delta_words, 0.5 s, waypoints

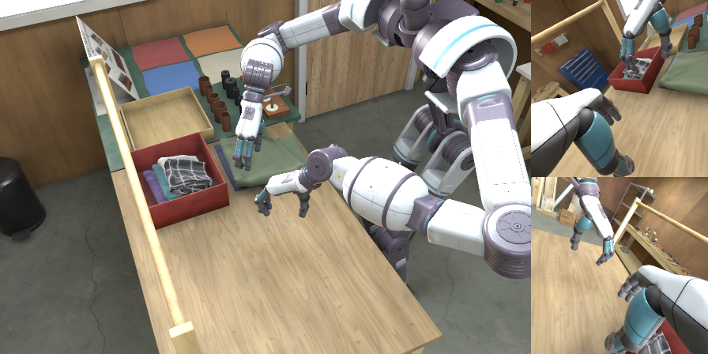R -85 1001 1102, -4 99 -9, -36 -10 -93, 79, tips 21 8 153, 30 108 155, 6 108 155. L 13 1026 896, 0 100 0, 97 0 -24, 80, tips 21 -8 153, 30 -108 155, 5 -108 155. Base. Camera 1221, -3 71 71, 100 4 0

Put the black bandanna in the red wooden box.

R right 10 down 3 near 5 cw 1 open 1t500500500i500499500m500500500 L right 5 down 3 near 9 ccw 1t500500500i500500500m500500500 B500500500
